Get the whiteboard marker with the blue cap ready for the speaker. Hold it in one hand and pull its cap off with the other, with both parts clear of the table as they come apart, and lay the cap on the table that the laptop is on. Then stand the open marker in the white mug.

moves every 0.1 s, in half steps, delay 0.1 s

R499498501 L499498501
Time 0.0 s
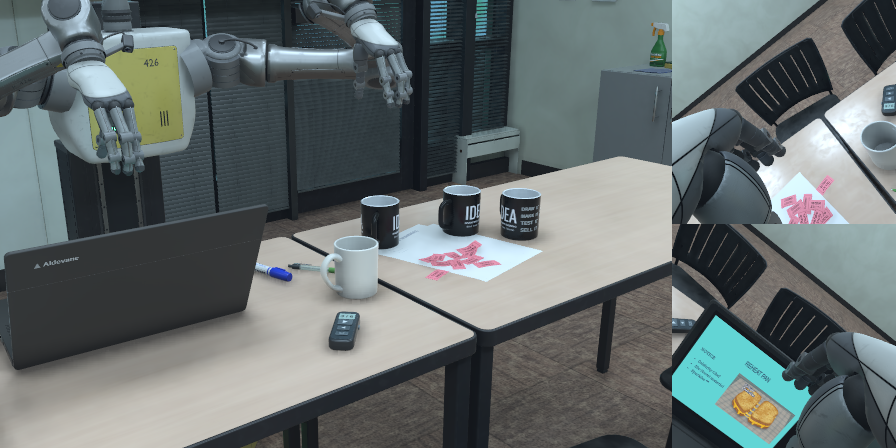C518 R416563530500600500557500418104t509490633i525612635m507613635r489613631e321553545 L519555613500600500443500582104t509510633i525388635m507387635r489387631e527550707

hold
Lr499511501
Lr499545493
Li501500500r500563468
Lr501551444
Lr502522451
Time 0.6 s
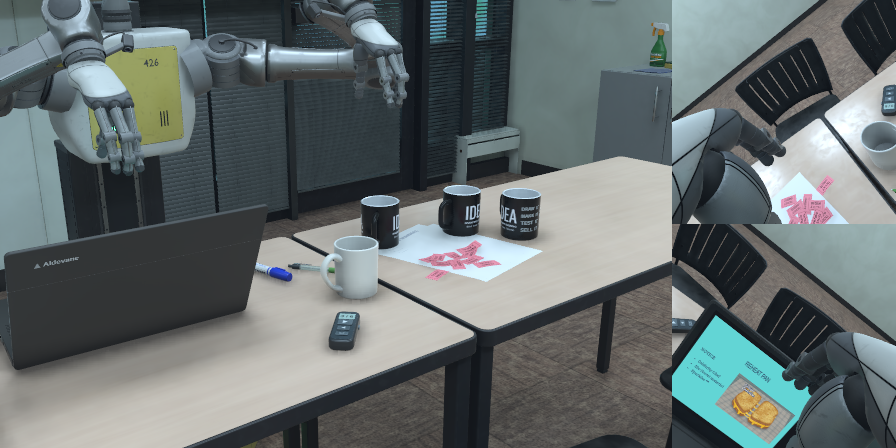C518 R416563530500600500557500418104t509490633i525612635m507613635r489613631e322553545 L519555613500600500443500582104t509510633i525388635m506387635r487446610e527549707

hold
hold
Lr500500498
Ri499500500m500498500
Ri497500500m499479498r500489501
Ri494500500m498453484r499455493
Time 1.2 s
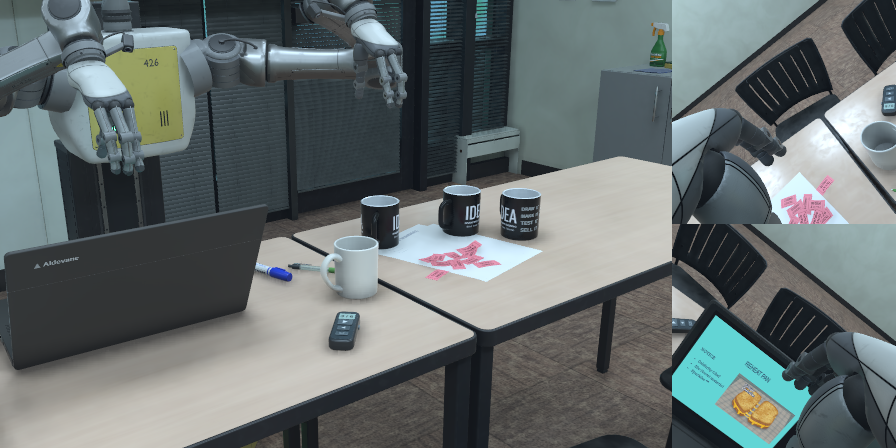C518 R416563530500600500557500418104t509490633i525612635m507612635r489613631e322553545 L519555613500600500443500582104t509510633i526388635m506387635r489457572e527549707

Ri493500499m500443458r499437468
Rm501461455r500449443
Rm502484469r500478451
Rr501496479
Rm500499493r501500494
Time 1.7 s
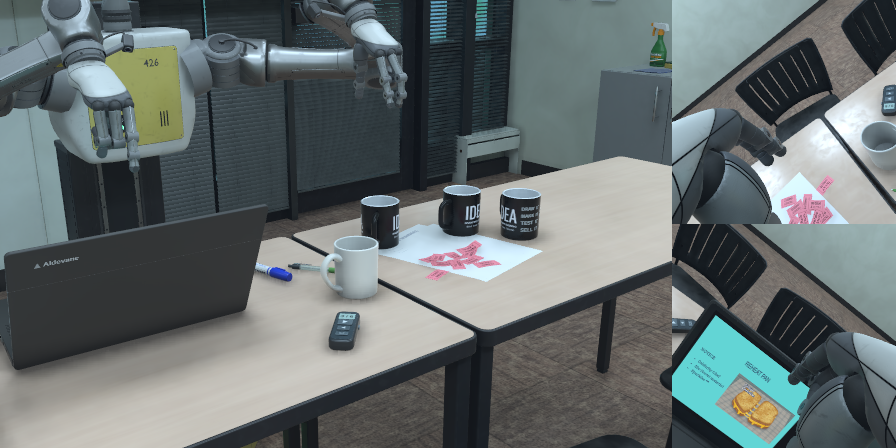C518 R416563530500600500557500418074t509490633i517612634m506548588r488543579e322553545 L519555613500600500443500582104t509510633i526388635m506387635r489457571e527549707

Rm500500495r501500497
Rt501503501i500493502 L496498501t500497501i500502501m500501500
R500498506500498497500t501507501i500490502 L491506497500504500500t501493501i500505501m500505500
R503498508500494494500t502510501i500488501 L486516492500512500500t501491500i500509500m500508500
R506498511500488489500t502510500i500489500 L476528482500520500500t502490500i500508499m500510500
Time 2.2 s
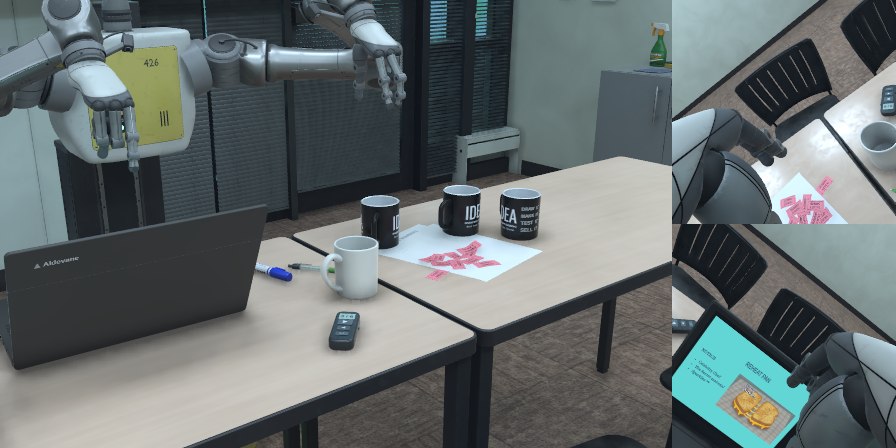C518 R416563530500600500558500418067t509493634i517606636m507547580r489543572e321553545 L518555612500600500444500583100t509507634i526391636m506389635r489457571e527550707

R509496517501484484500t502509500i500490500 L464540473500528500500t502491500i500505499m500510500
R511498520501482482500t501509500i499490500 L459550468500532500500t502490500i500505499m500511500
R514498523501480479500t502510500i500490500 L457554466499534499500t502490500i500508500m500511500
R514498523501480479500t502510500i500489500 L456552465497536500500t502490500i500510500m500511500
R513498521501480479500t502509500i500489500 L456554468499536501500t502490500i500510500m500510500
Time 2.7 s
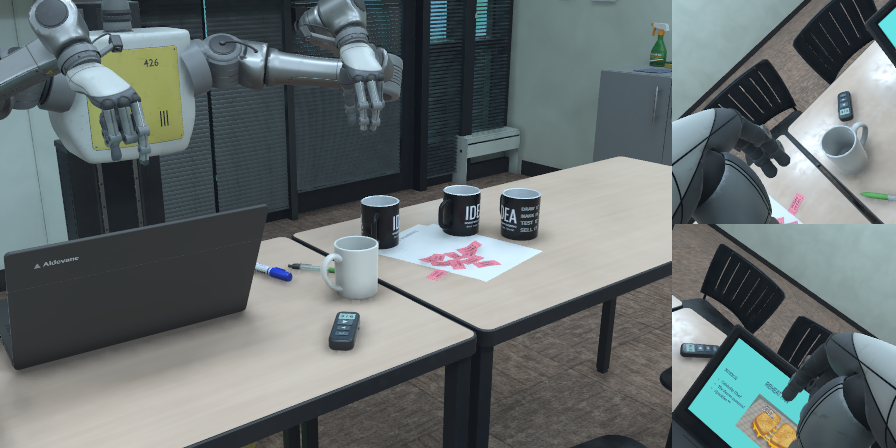C518 R420563535515599502569491428042t512509634i516588636m507547580r489543572e317559547 L509567605500600500467500594069t512490634i526404635m506406635r489457571e526558703

R513498521501478479500t502509500i500495500 L457554466500536500500t502490500i500510500m500510500
R514498523503478480500t501508500i500496500 L457554466500536500500i500511500m500505500
R514498523503480480500t500499500 L457552466499536501500t500498500i500505500m500505500
R516498521501480479500t500506499i501487498m500500499r500501499 L457552466499534501500t500502500i500501500m501500500
R516498521501480479500t500500499i500499500m500501500r500501500 L457554466499534501500t500494499i500503499m500505499r500500499
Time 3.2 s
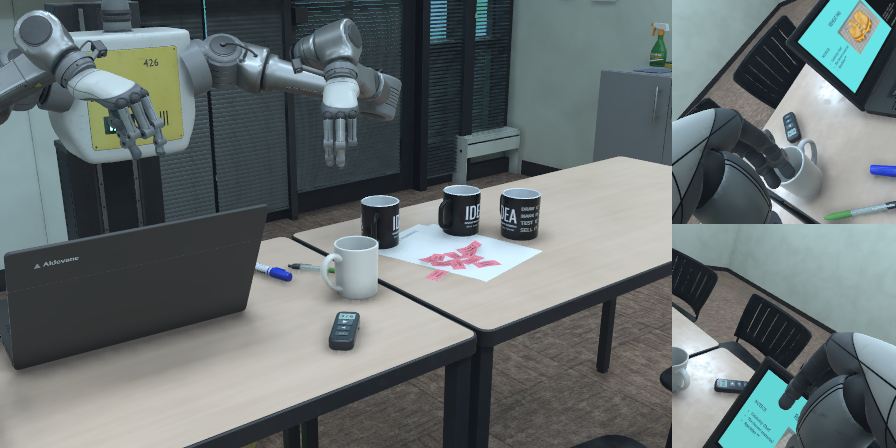C518 R425562540532594508579478442025t514521634i517578636m507547580r489543572e312567549 L498582595500600500501500600043t514478634i526420636m506419635r489457571e524568697

R513500521501480479500t500504500 L456554468500536500500t500501500i500501500m500501500r501500500
R514498523501480479500m500500501 L456554468499536499500t500499500i500501500m500501500r501500500
R516498521501480482500 L457552466497534500500t500491499i499505500m500505499r500500498
R516498521501480482500 L457552466499534501500t500499500i500501500m500501500r499500500
R516500521501480479500 L457552466499536501500m500498500
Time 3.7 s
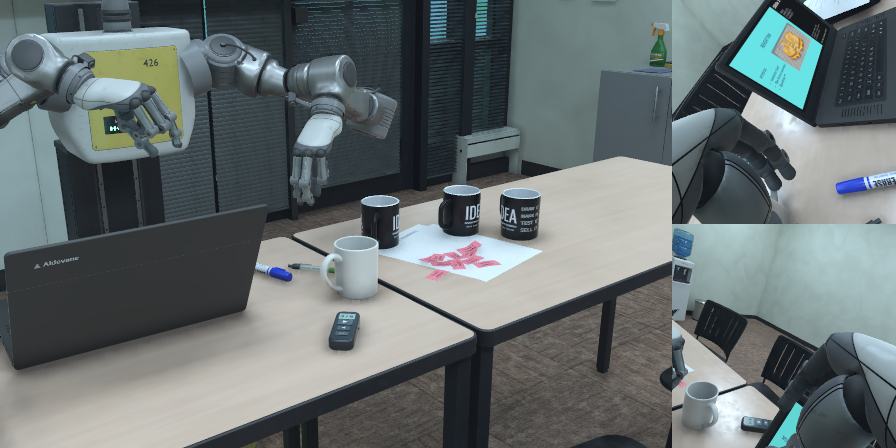C518 R430562546547587516583463458021t514525634i517577636m507547581r489544571e311576552 L486597586500600500534500594037t514475634i525422635m507423635r490457571e520577688

R514500520501480479500 L459552468500534500500t499505501
R513498518501482482500 L462548471500532500500
R513498515501486487500 L472534478499524499500
R509498511501490490500 L480522486497516500500
L490510496499508501500
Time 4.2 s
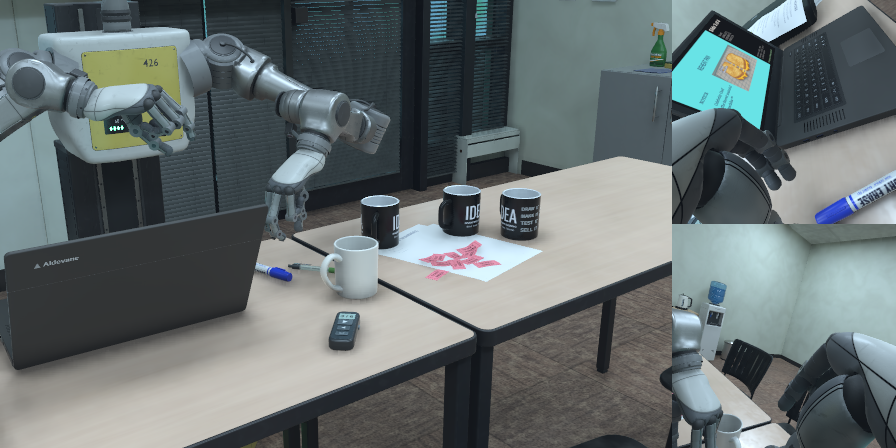C518 R435562551557578525582450471021t514525634i517577636m507547581r489544571e311583555 L476611577500600500560500580040t514477634i526422635m507421635r489457571e515582677

hold
hold
hold
L500498500
R500498503
R500498506
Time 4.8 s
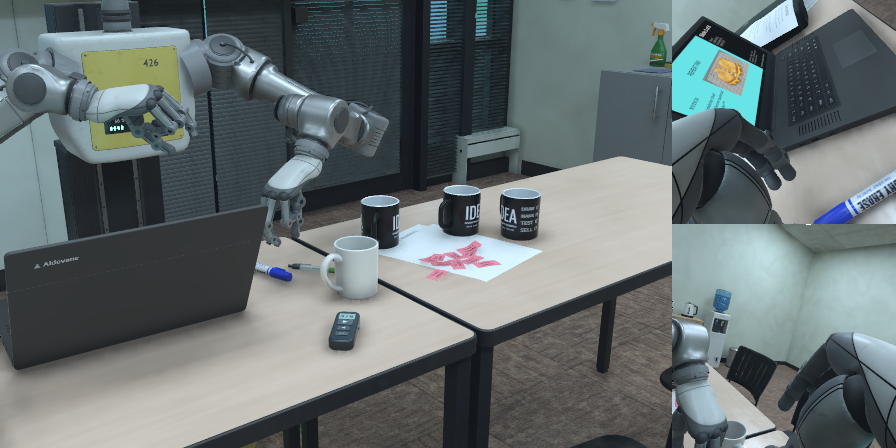C518 R435562552558577527581448473021t514525634i517577636m507547581r489544571e311584555 L475612576500600500563500578040t514477634i526422635m507421635r489457571e514583676

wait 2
L500498503
hold
L499504504
L496516504
L493532507
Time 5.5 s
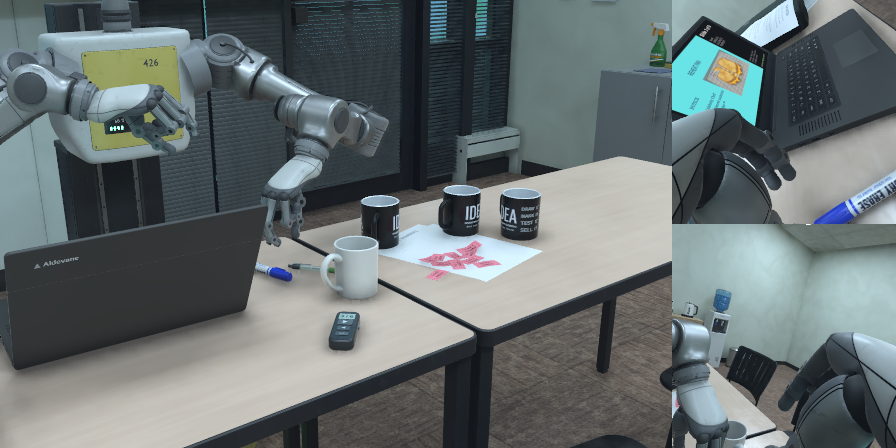C518 R435562552558577527581448473021t514525634i517577636m507547581r489544571e312584555 L475613576500600500563500578040t514477634i526422635m507421635r489457571e514583676

L490552510
L492562511
L493558510499502499500
L496550507
L497536503500500500500
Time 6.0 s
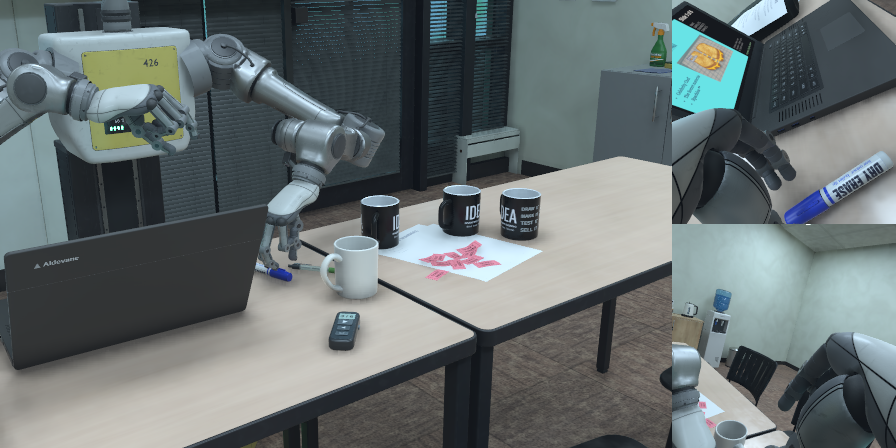C518 R435562552558577527581448473021t514525634i517577636m507547581r489544571e312584555 L473626578500600500563500577040t514477634i526422635m507421635r489457571e512591680

L499522501
L499512501
hold
L500502503
hold
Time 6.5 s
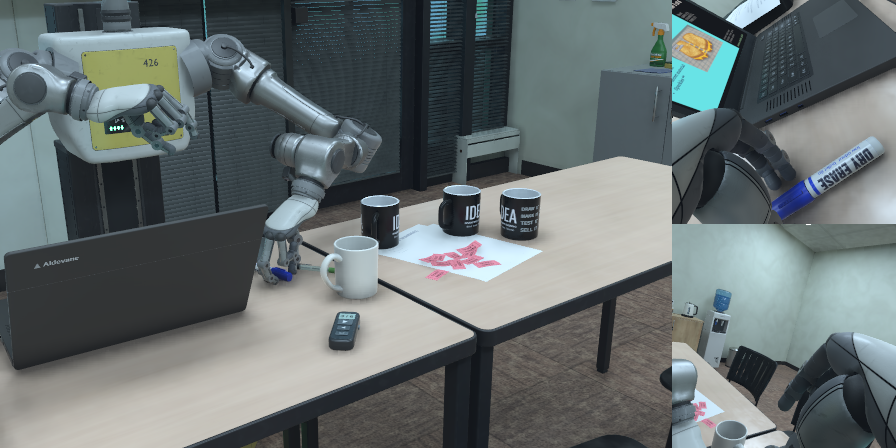C518 R435562552558577527581448473021t514525634i517577636m507547581r489544571e312584555 L472632578500600500563500577040t514477634i526422635m507421635r489457571e510593680

hold
Lt501495500i500503500m500502500
L500500503t501494500i500505500m500504500
hold
L499500501t501494499i500505500m500504500
Lt501494499i500505500m500504500
Lt501495500i500505500m500504500
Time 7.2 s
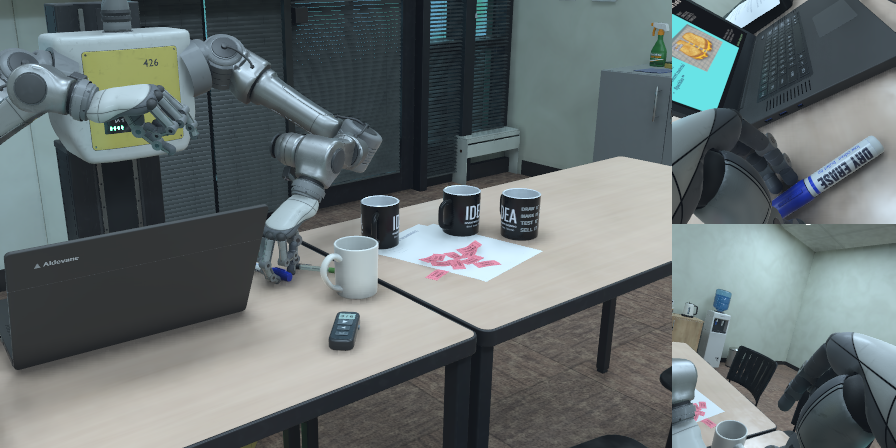C518 R435562552558577527581448473021t514525634i517577636m507547581r489544571e312584555 L473632578500600500563500577029t515472634i526428635m507426635r489457571e510593680

Li500505500m500504500
Lt500497500i500505500m500504500
Lt501496500i500505500m500504500
Lt501496500i500505500m500504500
Lt501495500i500505500m500504500
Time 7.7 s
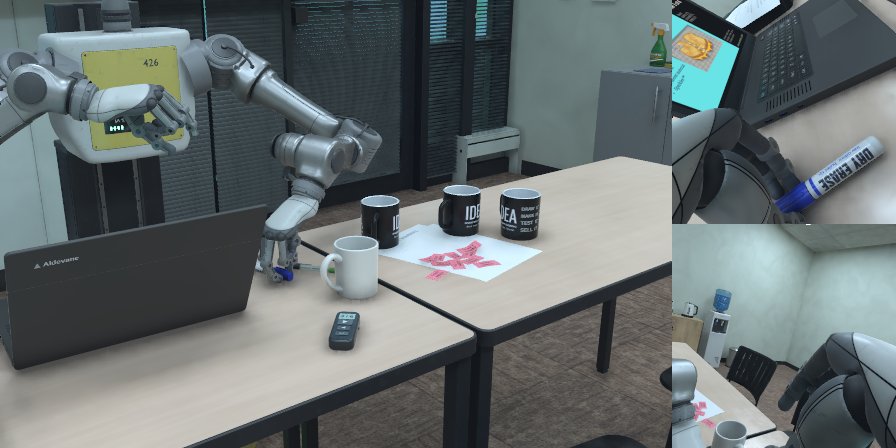C518 R435562552558577527581448473021t514525634i517577636m507547581r489544571e312584555 L473632578500600500563500577018t516468634i526435636m507433635r489457571e510593681

Lt500499500i500500499m500504501
Li500500499m500504500
R500498503499498499500 L500498503t500497499i499503499m500500499
R503498506496498499500 L500484503t501487496i499508498m500504497r500500499
R507498510491496497500 L500466500t503477493i498513497m499508496r500500497
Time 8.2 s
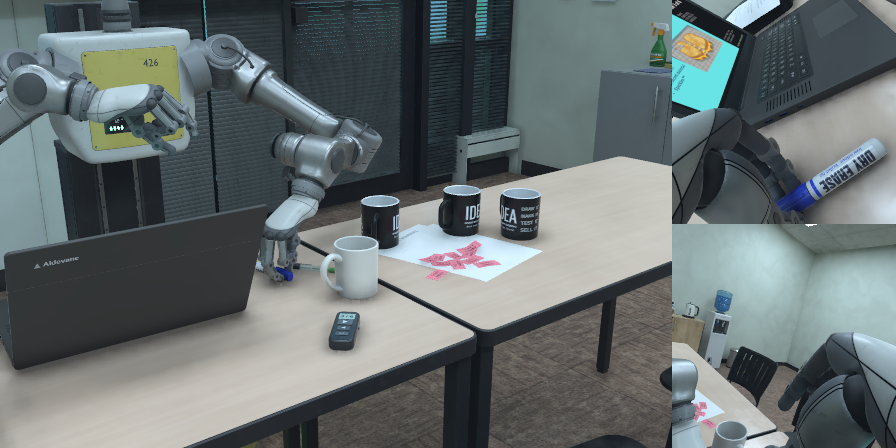C518 R435562552559577527581447474021t514525634i517577636m507547581r489544571e312584555 L473632578500600500563500577015t516467635i526436635m507436635r489457571e510593681

R513498515487492493500 L503444497503496503500t503470488i497516494m499513494
R519498521483490492500 L506432494506492508500t503471489r500500497
R520500522480490492500 L511436489510488515500t503472489r500500497
R521500524479490490500 L517444483513484521500t503471489r500500497
R523500525477488489500 L517450480514480525500t503471489r500499497
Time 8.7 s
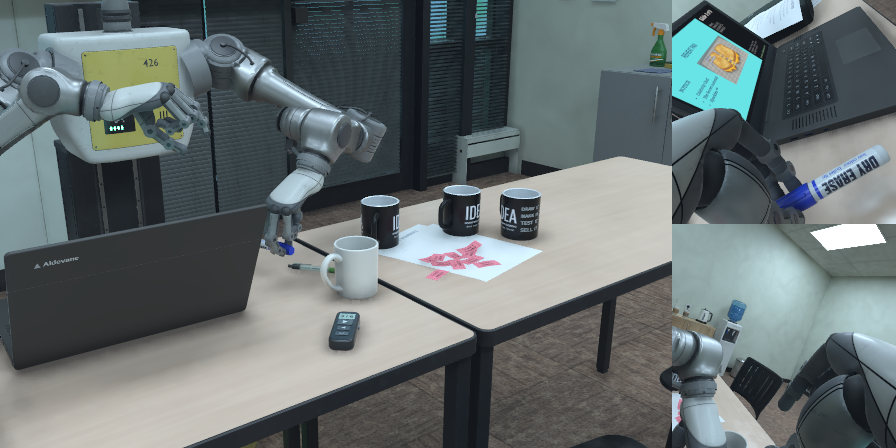C518 R440562556562576520579439488021t514525634i517577636m507547581r489544571e315586555 L474617576492600505558501582012t516465634i526437636m506437634r489457566e513587677

R523500525476488490500 L518454481516478527500t503471489r500499497
R521500524476488490500 L520454480517478525500t503471489r500499497
R520498525477488489500 L520454480517478525500t503471489r500499497
R520500525477488489500 L520456480514478525500t503471489
R521500524479488490500 L518456481514480525500t503471489r500499499
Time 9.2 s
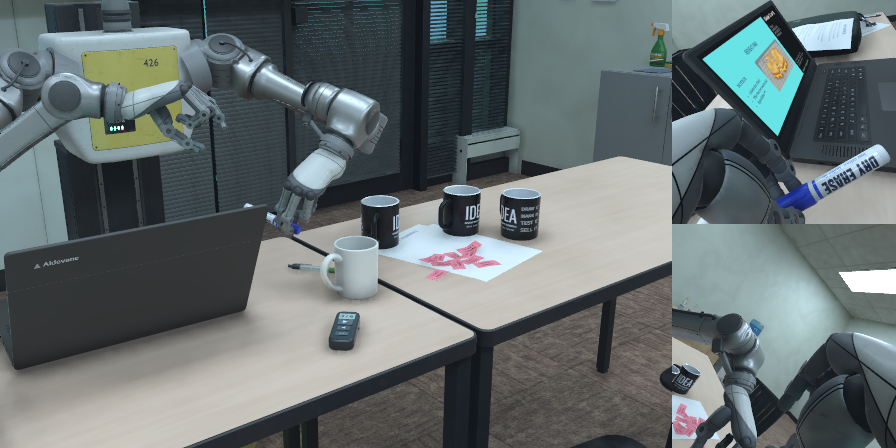C518 R446562562567573510573432511021t514525634i517577636m507547581r489544571e320588555 L478604571466593516540499592012t516465634i526437636m506437634r489455561e513580670

R524502524479488490500 L518456481516480524500t503471489r500498499
R527508521480490492500 L518458481516478524500t503471489m500511495
R531516514487492493500 L517458483516478524500t502471489
R537524508491496494500 L515462484514482523500t502471489
R531524505 L511470489510486515500t502471489
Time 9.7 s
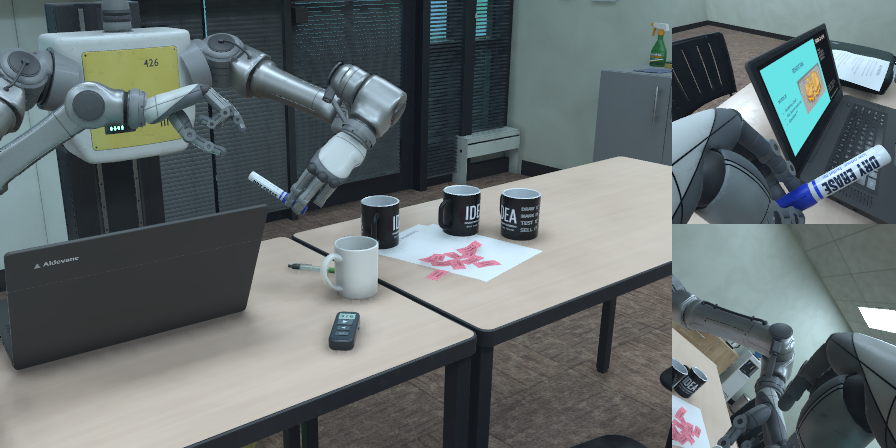C518 R455565566572569505565430529021t514525634i517577636m507547581r489544571e325589555 L482592565442579520522492597012t516465634i526437636m507436635r489453560e512575665

R523518503 L508480494506490511500t502471489
R511508503 L504488499t502471489
R501502501 Lt502471489
L497498503500500500500t502472489
Lt502472489
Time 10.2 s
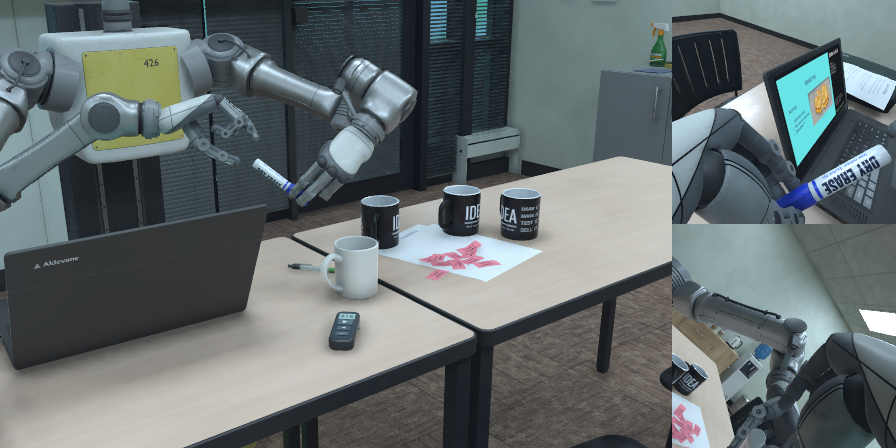C518 R459569566572569504565430530021t514525634i517577636m507547581r489544571e330592556 L484589564435574520517489598012t516465634i526437636m508436635r489453560e512573663

L499498501t502471489
Lt502471489
Lt502471489
R499496501 Lt502471489
Lt502471489
Lt502471489
Lt502471489
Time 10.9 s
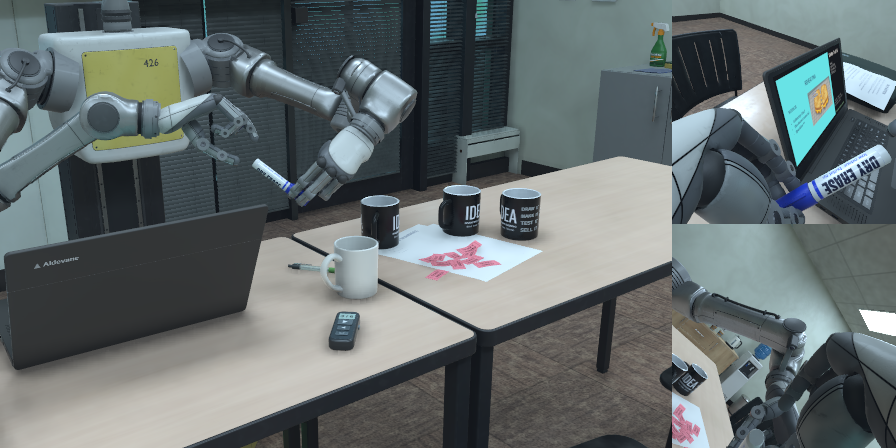C518 R459568566572569504565430530021t514525634i517577636m507547581r489544571e330592556 L484589564435574520517489598012t516465634i526437636m508436635r489453560e512573663

Lt502471489
R499504504499500499500 Lt502471489
R501510507496502496500 Lt502471489
R510518510494504494500 Lt502471489
R517526511493506493500 Lt502471489
R523530508494506494500 Lt502471489
R527528504496504496500 Lt502471489
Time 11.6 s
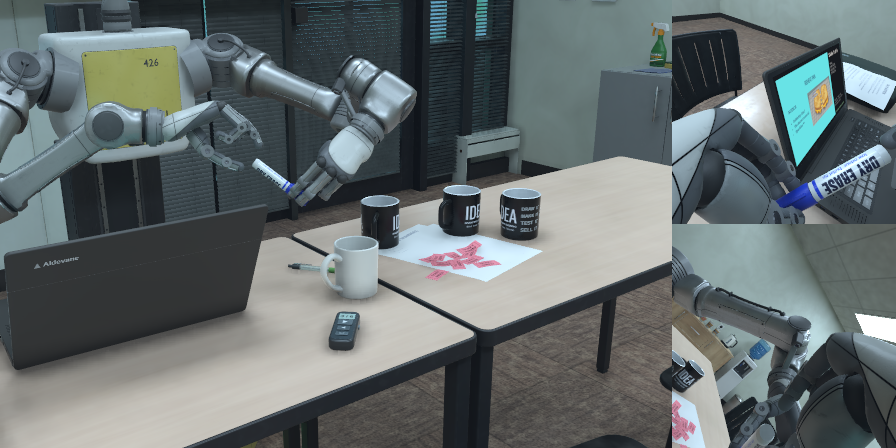C518 R461572567575566500563429531021t514525634i517577636m507547581r489544571e331598559 L484589564435574520517489598012t516465634i526437636m508436635r489453560e512573663

R524522501 Lt502471489
R517514500 Lt502471489
R508506500 Lt502471489
Lt502471489
Lt502471489
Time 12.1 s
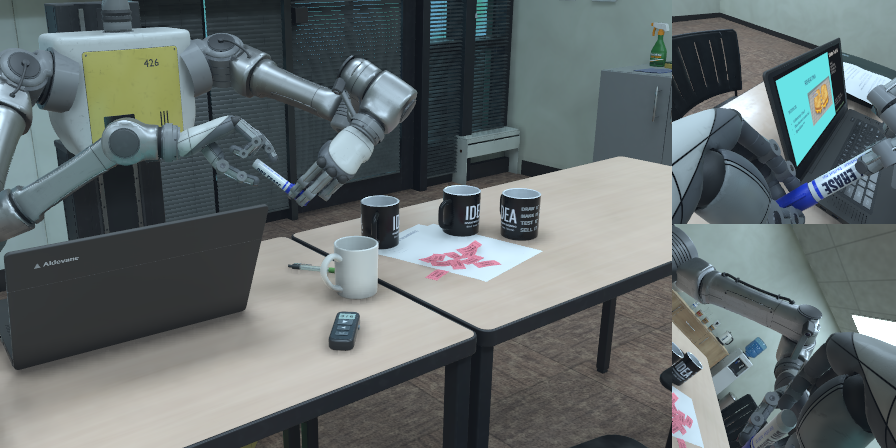C518 R467578567576565497562428531021t514525634i517577636m507547581r489544571e335602562 L484589564435574520517489598012t516465634i526437636m508436635r489453560e512573663

Lt502471489
Lt502471489
Rt501504500i500495500 Lt502471489
Rt501505500i500494500 Lt502471489
Rt501505500i500494499 Lt502471489
Rt501504500i500494499 Lt502471489
Rt501504500i500495500 Lt502471489
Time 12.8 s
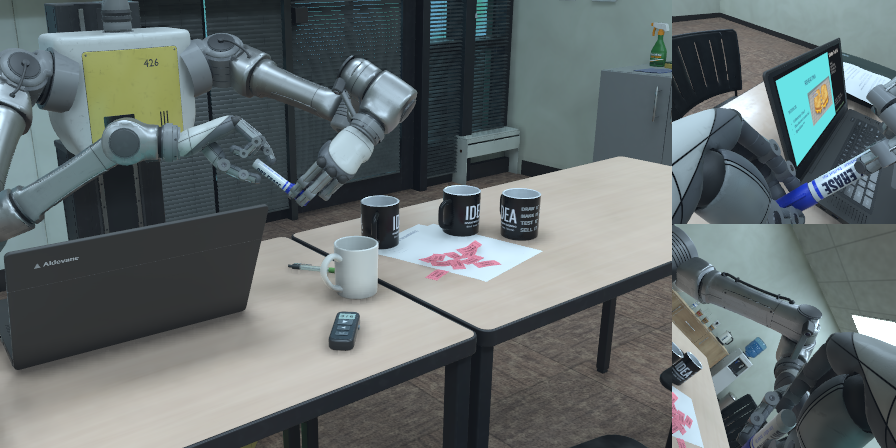C518 R467578567576565497562428531012t515530634i517570635m507547581r489544571e336602562 L484589564435574520517489598012t516465634i526437636m508436635r489453560e512573663

Lt502471489
Rt501504500i500496500 Lt502471489
Ri500495500 Lt502471489
Rt500504500i500495500 Lt502471489
Rt500507498i501492497m500500499r500500499 Lt502471489
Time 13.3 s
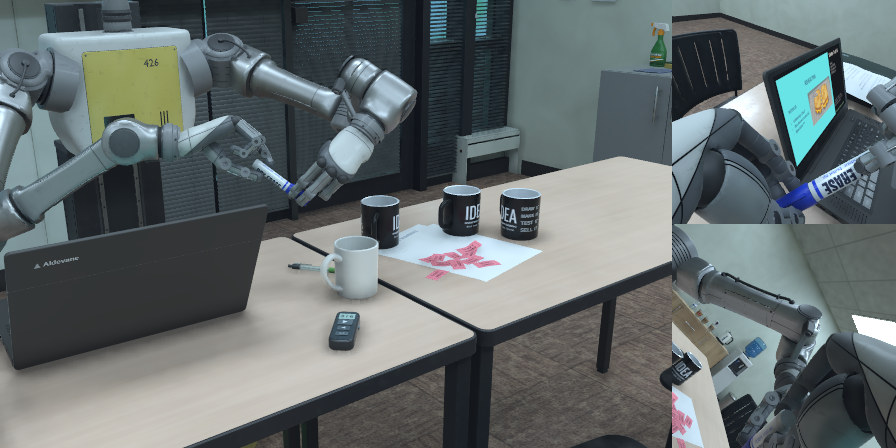C518 R467578567576565497562428531006t516534634i517565636m507547581r489544571e336602562 L484589564435574520517489598012t516465634i526437636m508436635r489453560e512573663

Rt502524491i504477490m500500497r500500497 Lt502472489
Rt505538481i508464479m500500496 Lt502472489
Rt505541478i508461477r500500497 Lt502472489
Rt505541478m500500497r500500497 Lt502472489m498512495
Rt505541479i509460476m500500497r500500497 Lt502472489
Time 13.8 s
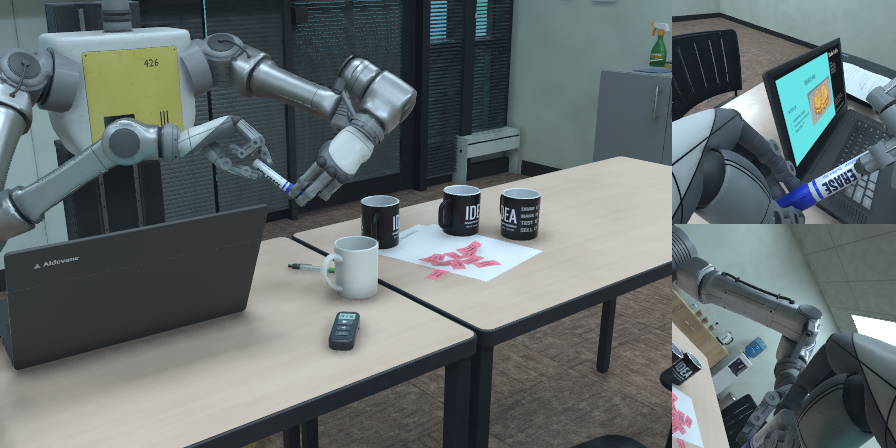C518 R467578567576565497562428531002t516537633i517563635m507547577r489544568e336602562 L484589564435574520517489598012t516465634i526437636m508436635r489453560e512573663

Rt505540479m500500497r500500497 Lt502471488i497515494
Rt505540479m500500497r500501497 Lt502471488
Rt505540479m500500497r500501497 L501500501t503470488i497516494m500513494
Rt505540479m500500497r500501497 L504502501t503469487
Rt505540479m500500497 L506504500t503469487
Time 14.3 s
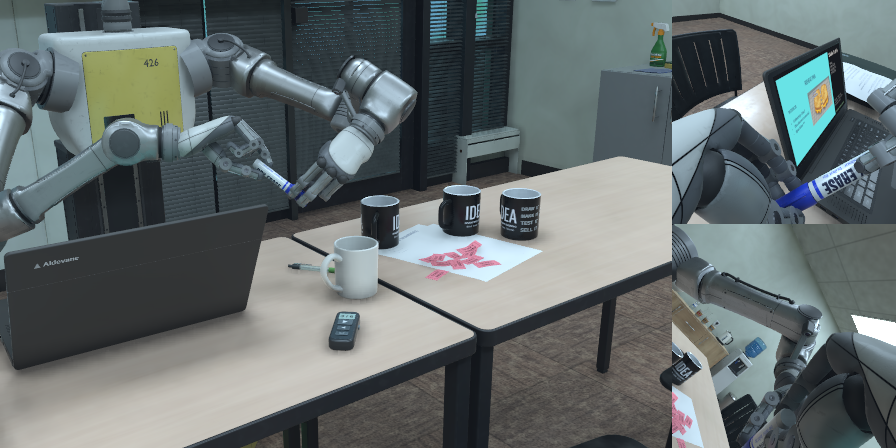C518 R467578567576565497562428531002t516537634i517563635m507547572r489545563e336602562 L484589564435573520517489598012t516465634i527437636m507436635r489453560e512573663

Rt505540479m500500497r500501498 L507504501t503470487
Rt505540479m500501497 L508506500t503470487i495517493
Rt505540479r500501499 L510506501t503470487
Rt505540479 L510508501t503470488m498514493
Rt505540479 L513508501t503470488
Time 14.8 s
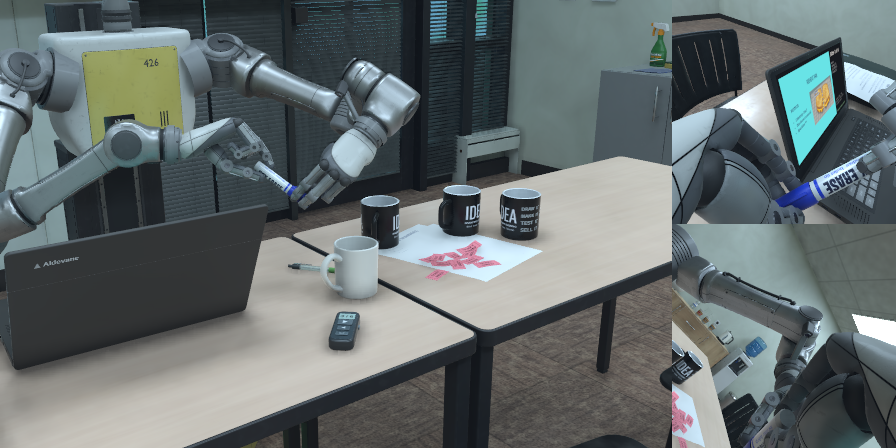C518 R468579567576565497562428531003t516537634i517563635m507549568r489546560e336603562 L485590563435573520518489598012t516464634i526437636m507436635r489453560e512573663

Rt505540479 Lt503470487
Rt505540479 L499498501t502470488
Rt505540479 Lt502470488
Rt505540479 Lt502470488
Rt505540479 Lt502470488
Rt505540479 Lt502470488
Rt505540479 Lt502470488m501513494
Rt505540479 L497496503t502470488
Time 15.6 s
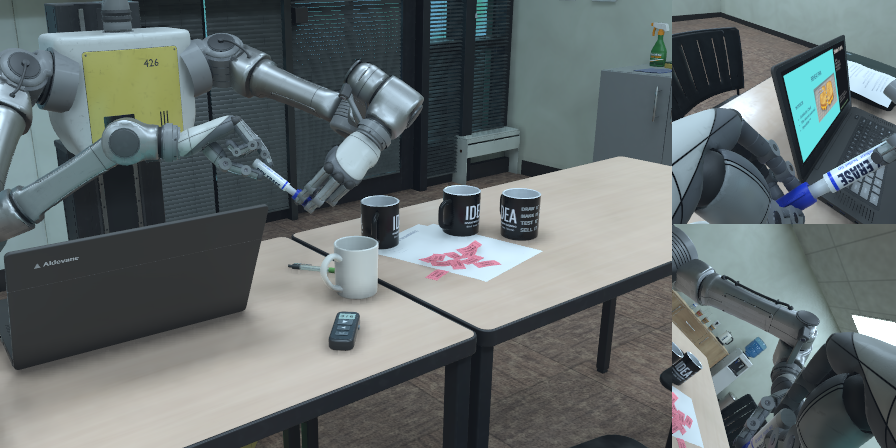C518 R467578567576565497562428531003t516537634i517563635m507549568r489547560e335602562 L487591563435574520517489598012t516464634i525437636m505436635r489453560e511573663

Rt505540479 Lt502470488m500513494
Rt505540479 Lt501470488
Rt505540479 L497498503t501470488
Rt505540479 Lt501470488
Rt504537481i508462478 L500500503t501471488i497517493
R494496503t503532485i507467483 L508506500t501474490i497516494m499511495
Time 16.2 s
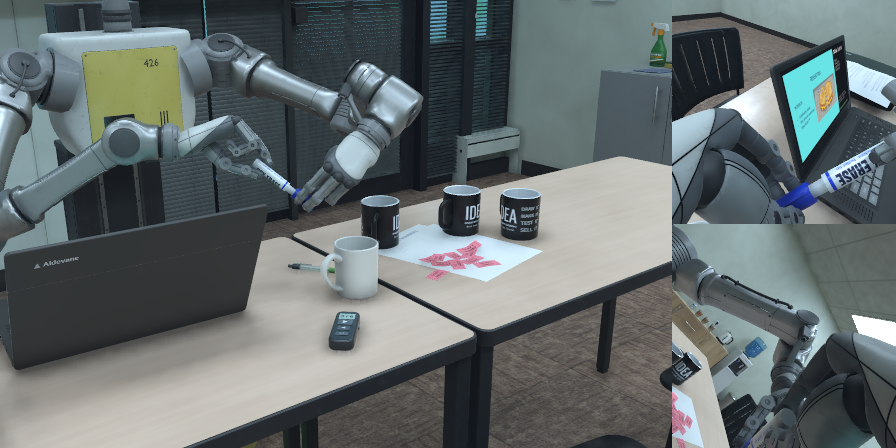C518 R467578567576565497562428531003t516537634i517563635m507549568r489547560e336602562 L486591564435574520517489598012t516464634i525437636m507436635r489453560e512573663

R492492503t502529488i506470486 L520514497t500475490i498515494
R489490503t502527489i505473487 L531524497t500476491i498514494m499510495
R489490503501500501500t502525490i505474488 L533528498t500477492i498514495
R499488501504500504500t501523491i504475489 L517522503499502496500t500477492i497512496m499509496
R514484497506498508500t501522492i504476490 L494514509496506490500t500477492
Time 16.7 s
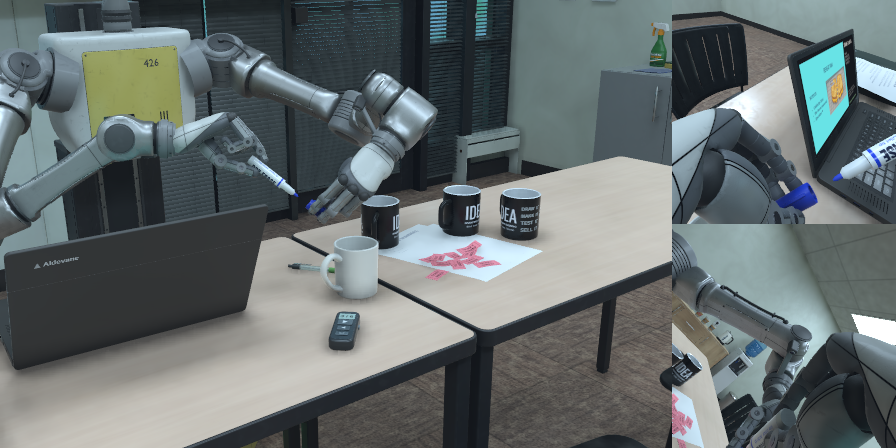C518 R465576567575566498563429530003t516537634i518563635m507549568r489547560e334602562 L493597563435573520518489598012t516465634i527437636m506436635r489453560e511574661

R531480494510496518500t501521492i502477490 L479516516491510483500t500478492m500509496
R542474491514496525500t501521492 L470524521487514479500t500478492
R549468487516496530500t501521493i504478491 L465528524487516476500t500478492
R551466485517496531500t501521493e576420474 L462530524486516475500t500478492
R552466487517496531500t501521493i504479491 L462532527486518475500t499479492
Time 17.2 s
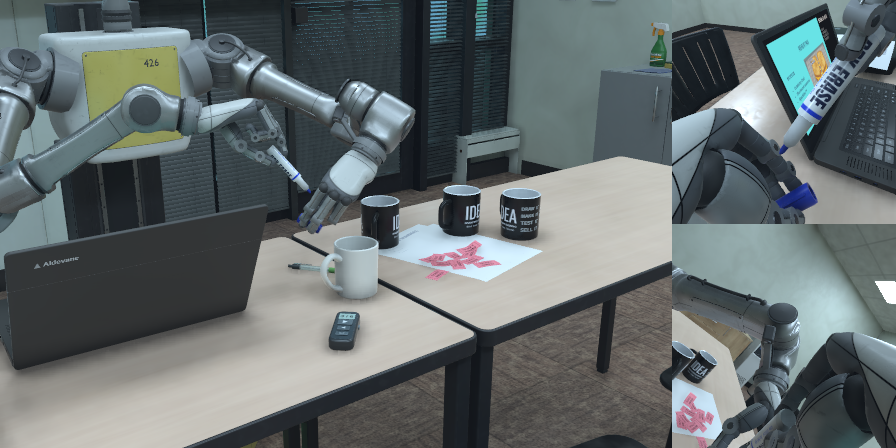C518 R475571564560579509576440525004t516536634i517563635m507548568r489547560e346587554 L487604567452586519527494596012t516465634i526437636m507436635r489453560e512578666

R552466487516496532500t501521492 L462532527486518475500t499479493
R552468487516496532500t501521493 L462532527486518475500t499478492
R552472487514498531500t501521493i503480492 L462532527484516476500t499478492m499508496
R555490490507498530500t501520493 L461532526486516475500t499478492
R558512495499498530500t501521493 L462532527486518475500t499479493
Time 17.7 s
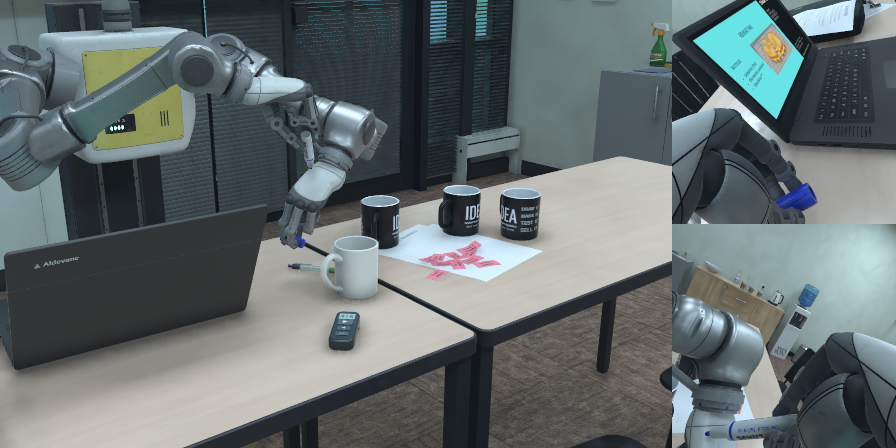C518 R489564561533591525590462521004t516536634i519563635m507548568r489547560e368565552 L479614574477597511542500591012t516465634i526437636m507436635r489453560e513585675

R558540501490500530500t501521493 L462534527487518476500t499479493
R558560504485502530500t501521493 L463534526488516477500t499479493
R557566505480502528500t502521493 L469538520490512482500t499479493
R552562504480500526500t502521493 L477542514491510486500t499478493
R538548504483500520500t502521493 L489542509t499478493
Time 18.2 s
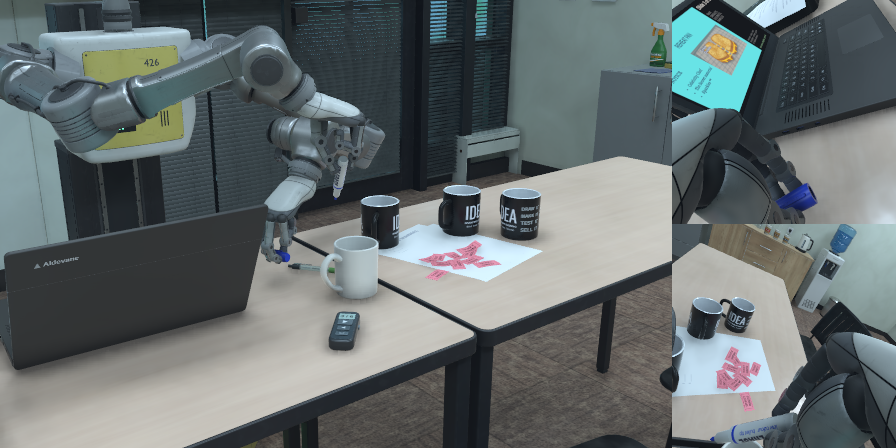C518 R504578561506599516597491524004t516536634i519563635m507548568r489547560e392552563 L471624580498600502554500584012t516465634i526437636m506436635r489453560e512591681

R521530504489500511500t502521493 L494534503499502499500t499478493m500508497
R507514501493500504500t502521493 L494524500t499478492
R499504499t502521493 L496512499t499478492i497512495
Rt502521493 L497504500t499479492
Rt503521493 L499500501499500499500t499479493
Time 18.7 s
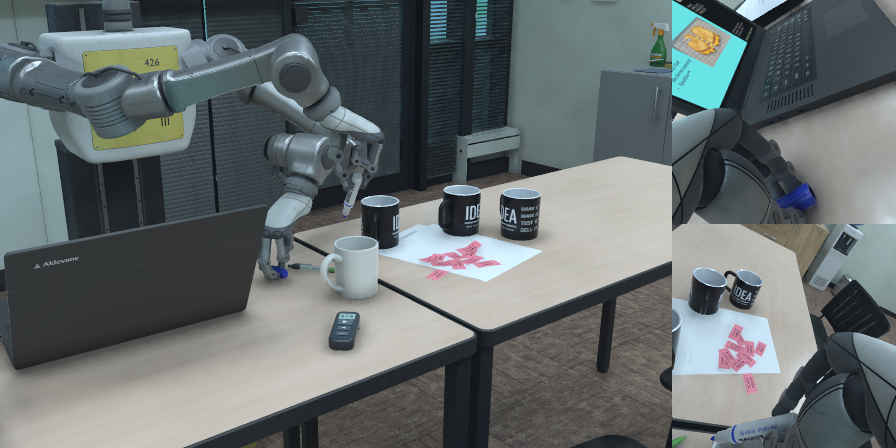C518 R508584561497599510597500524003t516536634i519563635m507548568r489547560e402548571 L470632580500600501556500583012t516465634i526437636m507436635r489453560e510595682

Rt503521492 Lt499479493
L499498501t499479493
Lt499479493
Lt499479493
Lt499479493
R493498501 Lt499479493
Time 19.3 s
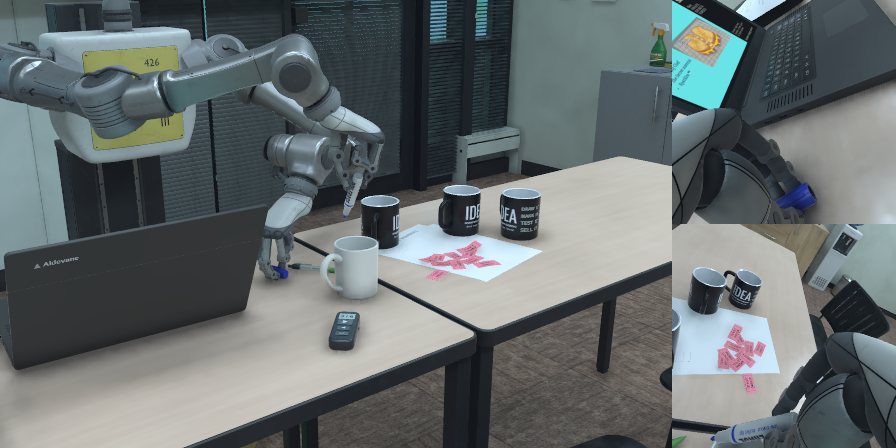C518 R508584561498600510597500524003t516536634i519563635m507548568r489547560e402548571 L470632580500600500556500583012t516465634i526437636m507436635r489453560e510595683

Lt499479493
Lt499479493
Lt499479493
Lt498479493
Lt499489497i499506498m500504498
Lt500499500i500501500m500501500
Lt500501500i500499500m500499500
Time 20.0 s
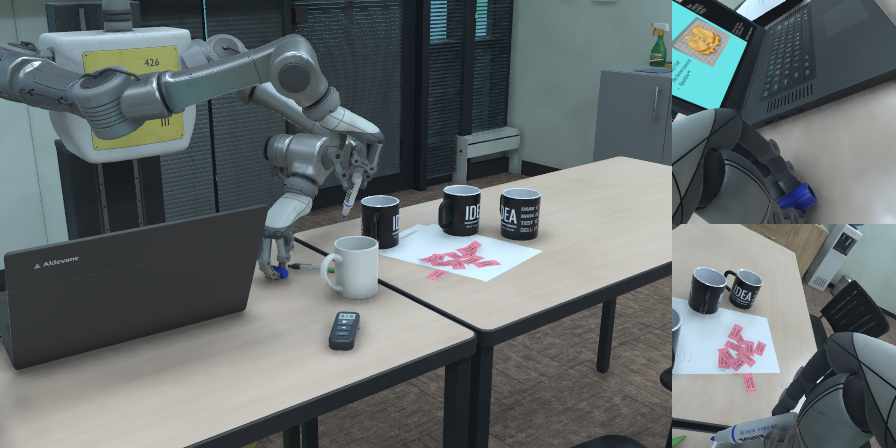C518 R508584561498600510597500524003t516536634i519563635m507548568r489547560e402548571 L470632580500600500556500583013t516465634i526437636m507436635r489453560e510595683

hold
Li500499500m500499500
Lt500500499i500499500m500499500
Lt499504500i500495500m500495500
Lt499508500i500490500m500492500r500502505
